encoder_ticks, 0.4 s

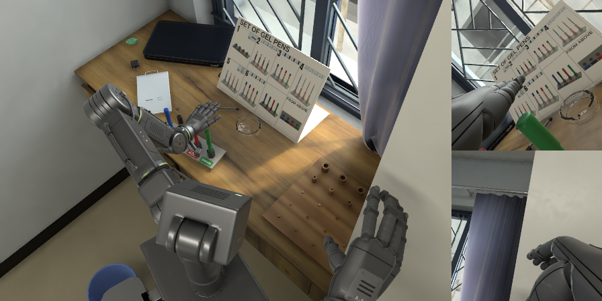R joints 54 143 14 123 -6 22 -153, 234 -121 1640, 53 74 -42, 65 -3 76, 81, tips 13 -10 103, 18 89 104, 3 90 105, -11 90 102, -24 88 86. L joints 23 111 -88 113 132 45 -20, 318 592 1001, 41 22 -88, -77 -43 -47, 23, tips 47 -87 62, 22 -121 81, 4 -126 89, -15 -122 82, -34 -103 72. Torso joints 841. Base. Camera 5 -275 2165, 22 53 -82, 87 -49 -8
2665,3677,2210,3446,1979,2294,306,81,13,-10,103,18,89,104,3,90,105,-11,90,102,-24,88,86,2312,3306,1051,3336,3546,2563,1824,23,47,-87,62,22,-121,81,4,-126,89,-15,-122,82,-34,-103,72,841,0,0,2048

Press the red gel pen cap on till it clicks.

2666,3676,2210,3446,1979,2294,306,81,13,-10,103,18,89,104,3,90,105,-11,90,102,-24,88,86,2305,3306,1048,3330,3621,2590,1804,23,47,-87,63,22,-121,81,4,-129,86,-15,-122,82,-34,-103,71,841,0,0,2048
